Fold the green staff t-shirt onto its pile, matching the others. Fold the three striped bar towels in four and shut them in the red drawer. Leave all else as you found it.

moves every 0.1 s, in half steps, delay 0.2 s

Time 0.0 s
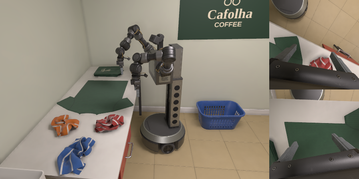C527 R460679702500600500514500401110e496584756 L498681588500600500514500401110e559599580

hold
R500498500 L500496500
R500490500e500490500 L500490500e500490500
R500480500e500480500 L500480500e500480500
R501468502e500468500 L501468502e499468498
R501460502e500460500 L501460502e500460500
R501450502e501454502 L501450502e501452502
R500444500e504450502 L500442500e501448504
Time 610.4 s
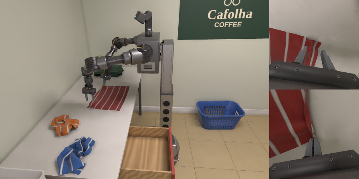C527 R405724723469595504406469513002e450617762 L389716615496600500401496516045e421611572

L493554500500502493500
L494548499
L498536501
L500526500
hold
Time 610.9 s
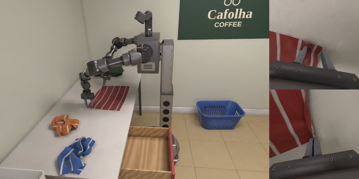C527 R405724723469595504406469513002e450617762 L388727615501600500401501517045e421620580

L500506500
L500504500500500500497
L502504499499500498496
L500504500499500498509
hold
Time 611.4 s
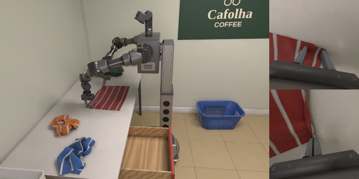C527 R405724723469595504406469513002e450617762 L387728616501600500401501517041e421621580

hold
hold
L502504499
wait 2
L502504499500500500494
L504504499500500500490
hold
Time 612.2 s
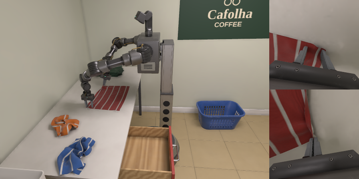C527 R405724723469595504406469513002e450617762 L387728616501600500402501517043e421621580

L504506499500500497490
L503506498499500498496
L505506497500500500492
L506506498
L506506498500500500496
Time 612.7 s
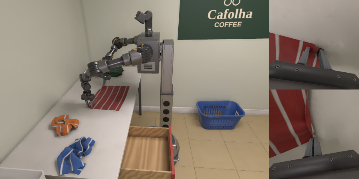C527 R405724723469595504406469513002e450617762 L388728616501600500402501517025e421621580

L506506498499500498500
L505506497499500498495
hold
L503506498500500500496
L506506498
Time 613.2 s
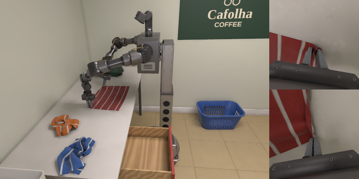C527 R405724723469595504406469513002e450617762 L389728616500600500402500517016e421621579

L506506498502500499496
hold
L505506497499500498497
L506506498
L506506498
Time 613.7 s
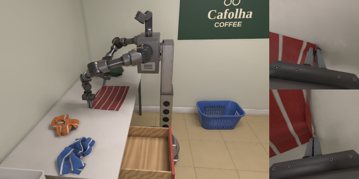C527 R405724723469595504406469513002e450617762 L389728615500600500402500517005e422621578

hold
hold
hold
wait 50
R503486500500504500500 L503490498e498488497
R509472499500508497500 L508474497e496474488
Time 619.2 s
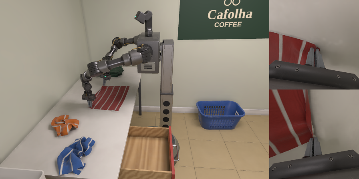C527 R405724723469595504406469513002e450617762 L390728615500600500402500517005e421621579

R518458497499506496500 L512458496500500500495e497462478
R530452494499502491500 L521450495500500497500
R540444494497500490500 L530444494499500496500
R547442491498500487500 L537442491500500493500
R553444492498500484500 L542442490499500491500
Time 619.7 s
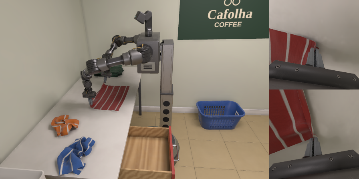C527 R410713722474596504405474517002e450609764 L394718614502600500402502517003e421613573

R556448489498500484500 L546444489499500491500
R559452490497500482500 L550450487499500491500
R565456491497500482500 L552450487499500491500
R569462490496500481500 L557456487497500490500
R571472489498500480500e503488508 L560462487496500488500e505472479
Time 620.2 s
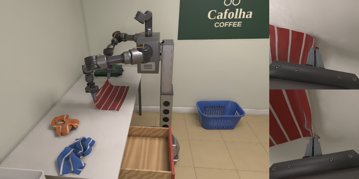C527 R425700720487599502402487517002e452600767 L405705611508600499402508517003e422604565

R574482487497500478500e502484503 L564472486498500487500e504480478
R575492488497500478500e501488502 L564480484498500487500e505486477
R575504488497500478500 L569496483498500487500
R575512488497500478500 L569506483498500487500
R575524488497500478500 L567520484498500487500
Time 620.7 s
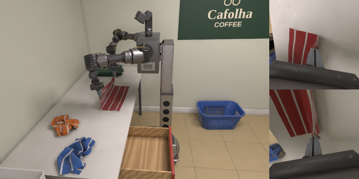C527 R445697717506600499402507517002e453597769 L423699607519598497403519517003e423600559

R571534489496500481500 L564528484497500490500
R566542490496500481500 L560538484497500490500
R562546490497500482500 L556544485497500490500
R557550491498500484500 L552548487499500491500
R556554492498500484500 L548552488499500491500
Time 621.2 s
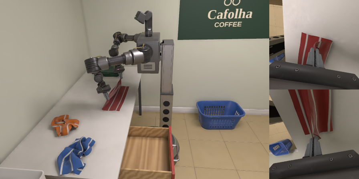C527 R461706714522597496404523517002e453606769 L438707604528596495406528517003e425608556

R549554492498500487500 L541550488500500493500e504536502
R540550494497500490500 L535548490498500494500
R531546495499500491500e501536492 L525544494499500496500
R524544500500500493500 L520542493
R514536500 L509532496499500498500
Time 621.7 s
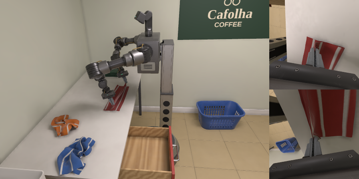C527 R471718712532595494407532516002e454619767 L447718602533594494407533516003e426617556

R507526500 L505524497
R503514500500500500500 L502514499
R500506503
hold
R500500503
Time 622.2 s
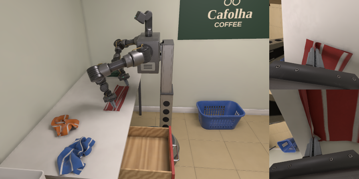C527 R474723712533594494407534516002e454623766 L448723601534594494407534516003e426622557

hold
R495494503 L493494500501500502500
R486486505501500502500 L486486500501500504500
R475474506502500506500 L474478501500500507500
R463464507504498509500 L465470503501500509500
R455458510503498510500 L456466504501500509500
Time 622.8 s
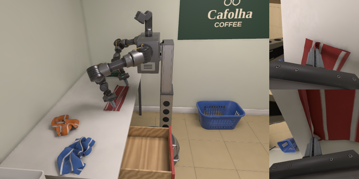C527 R471721712532595494407533517002e454621767 L446721602531595495407532516003e426620556

R448456510503500510500 L450464506501500512500
R444460511504500512500 L446466507502500513500
R442464512504500512500 L444468508502500513500
R438466512503498515500 L443470509500500514500
R435468512504500517500 L441472510502500516500
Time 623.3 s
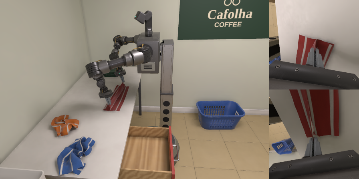C527 R459711714523597496404523517002e452611767 L435713604523597497404523517003e425613555

R433472513504500519500e495462496 L441476510503500518500e495470506
R430476513505500521500 L440478509503500518500
R429480514505500521500 L441482510503500518500
R429486514504500519500 L441486510503500518500
R430492513504500519500 L444492511502500516500
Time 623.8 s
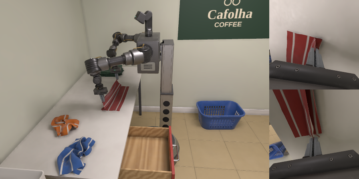C527 R441704717506600499402506517002e452603767 L419707606508600499402508517003e424606556

R430502513504500519500 L444500511502500516500
R430512513503500518500 L445508509502500513500
R432520514503500518500 L448514510502500513500
R436524514503500515500 L451518510502500513500
R444526511503500515500 L457522509501500512500
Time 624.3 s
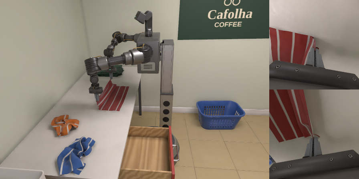C527 R424706720491600502402491517002e451603766 L406709609496600501402496517003e424607559

R454526508502500513500 L465520506503500510500
R465522506503500510500 L475518503501500509500
R483512504 L491508501501500504500
R507498500500500500500 L506498498499500498500
R529486496498500494500 L522488497498500494500
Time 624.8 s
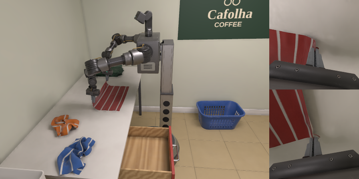C527 R415711722484599503403484517002e450608764 L399713610490600502402490517003e423611561

R543478494497500490500 L534482493499500491500e499482498
R553478492498500484500 L543482491497500490500
R559480490498500484500 L546484489498500487500
R563484489497500482500 L549488490497500485500
R563488489497500482500e501490502 L549490490497500485500
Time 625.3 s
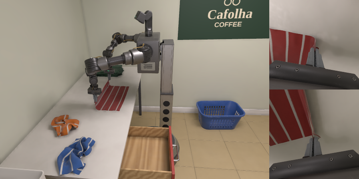C527 R427706720494600501402494517002e451605766 L409709609499600500401499517003e424607559

R562494490497500482500e499494498 L549496490497500485500
R563500489497500482500 L549500490497500485500
R566508490497500482500 L548506488497500485500
R565512491497500482500 L549508490497500485500
R566520490496500481500 L549516490498500484500
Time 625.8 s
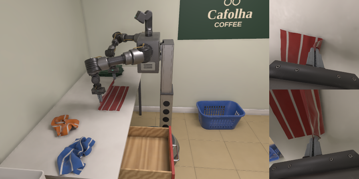C527 R443706717509600499402509517002e452604767 L421709606511599498402511517003e424607557

R565522491496500481500 L549520490498500484500
R560526491499500481500 L546522489497500485500
R557528491499500481500 L543524489497500485500
R553534492497500482500 L542526490496502483500
R549538492498500484500 L537530491496500483500
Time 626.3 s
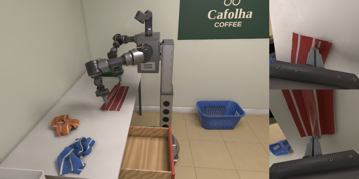C527 R458712714525597496405525517002e452611767 L433714604524597496404524516003e425612557

R544540496498500484500 L534534493497500485500
R537542496498500487500 L530536494498500487500
R528536497497500490500 L523530494497500490500
R522528499499498491500e499520491 L515524494499500491500e498514511
R513518501 L509516496498500494500
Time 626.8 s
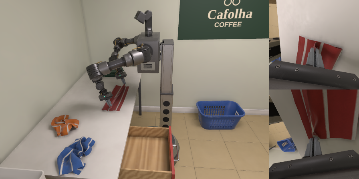C527 R467721713535594494408535516002e453620766 L440721603534594494408535516003e425619559

R506510501500500497500 L505508497
hold
hold
L499500498
hold
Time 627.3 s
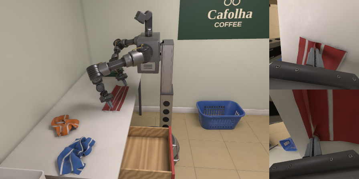C527 R469723713537593493409538516002e453622765 L441723602537593494409537516003e425620560

R498506504 L499506498
R496508505501498502518 L500510497498502501517
R496508505
hold
L498500501500500500500
L500502500
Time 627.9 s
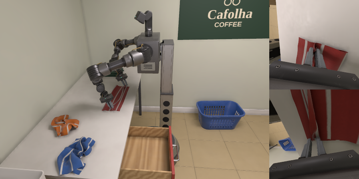C527 R468724713537593494409537516020e453623765 L441724602536593493409537516020e425621560

hold
R502500499 L506500498
R507500500 L515498497
R514500500 L525498494
R517500500 L533500494
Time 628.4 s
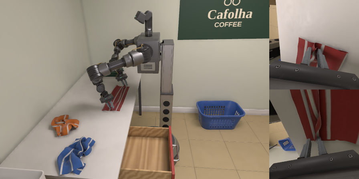C527 R469725713537593494408537516020e453623765 L443725601537593493409537516020e425622560

R522500499 L537500493
R522500499 L539500492
R524500500 L540500491
R523498498 L540500491
R523496498500500503500 L540500491500500503500
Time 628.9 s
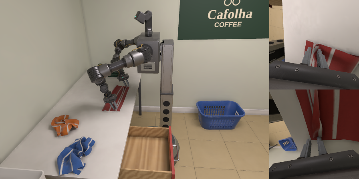C527 R474725713537593494408537516020e454624766 L451725600536593493409537516020e427623556

R519494499501500504500 L539498492501500504500
R519492499502500506500 L537494493502500506500
R516486498500500507500 L533486494502500506500
R513478498501500509503 L525476494501500509504
R504468499503500510500 L510466497501500509500e497476492
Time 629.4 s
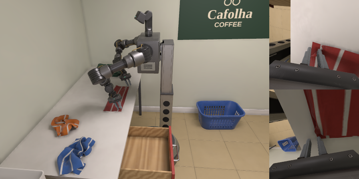C527 R479723713533594495407533516020e455624767 L461723598533594494407533517020e429625552

R497460500503500510510 L496456501503500510511e494462495
R491450501502502513500 L483448500502502513500
R487444502503504518500 L476442500503504518500
R484446502504514517500 L475450503503514515500
R482452503505524511500 L475460503505524511504
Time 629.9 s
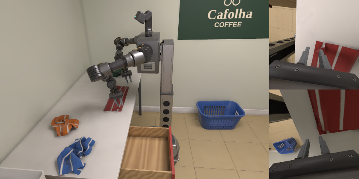C527 R478712713522598496404522518030e454616769 L459712598522597495404522518031e428616550

R477458506506530508500e496454505 L475468503506530508500
R474460509505530507503e500454507 L472470503506530508503
R471462511504530509500e504456512 L473472504503530508500
R471464511504530509500e505460514 L473474504504530509500
R469468515504530509500 L473478504504530509500
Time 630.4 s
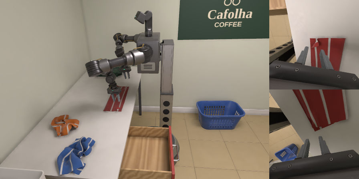C527 R472701714512599496409513540033e454605770 L453703598513599496410513541038e427608550

R466472517506530508500 L472482503506530508505
R461478518506530508500 L471486504505530507500
R457482519506530508500 L471488504504530509500
R460488519503528508500 L475492506504528509500
R462492519503524508500 L479494505505524507500
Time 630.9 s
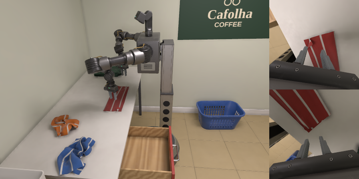C527 R463695719504600499423504563033e456598773 L446699599504600498423505564043e427603549

R472496515503518505500 L483498504503518505500
R478498511502512503500 L488500501502512503503
R489498505501506502500 L493500500
hold
R500500500
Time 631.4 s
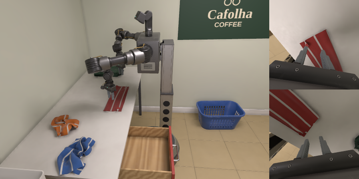C527 R456693722500600500433500574033e458596775 L442698600500600500433500574046e428603547

hold
L500500500500502500500
hold
hold
hold
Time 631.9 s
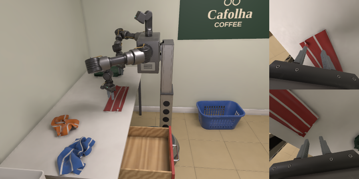C527 R456693722500600500433500574033e458596775 L442698600500600500434500575046e428603547

B499500503
B497500512
B495500526
L502500496 B492500541
B489499554
R499498496 L504500495 B487499564
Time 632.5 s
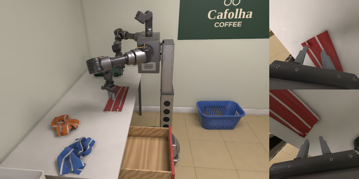C527 R453694717500600500428500569033e452596770 L447698594500600500429501570046e437603540

B486499571
L502500499498498501500 B485499574
B484499577
B484499577
B485499575
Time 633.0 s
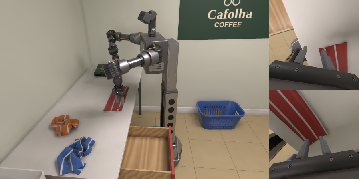C527 R447693694500600500414500551033e431596743 L469698573500600499414501552046e475603518

R502500499 B486499569
B488499560
B490499549
B492500536
R499500506 B495500522
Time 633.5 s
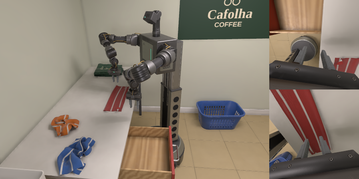C527 R446693670500600500404500529033e419596714 L497698558500600499404500529046e515603506

L498498504 B498500509
L497500502500502500500
hold
hold
hold
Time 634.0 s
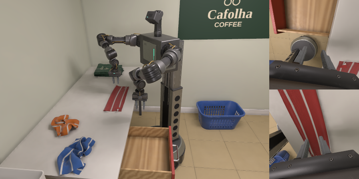C527 R447693665500600500403500523033e418596710 L504698556500600499403500524046e522603505

R503500500500500500503
R502502506500506500500
R502504513500512500500
R503506522500518500500
R506508530499524498500
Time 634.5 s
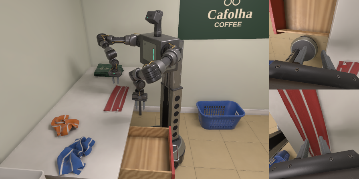C527 R447694666500600500403500526036e418596711 L504698556500600499403500524046e522603505

R509510533499528498500
R510510535497530500500
R508510536498532501500
R508510536500532500503
R508512536500532500500
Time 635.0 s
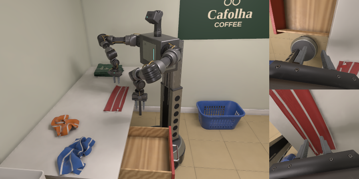C527 R449696673501600499411501546036e419599720 L504698556500600499403500524046e521603505

R508512536499530498500
R508510536499532498500
R508510536499532498500
R508510536500532500500e511506536
R508512536500530500500e512506538
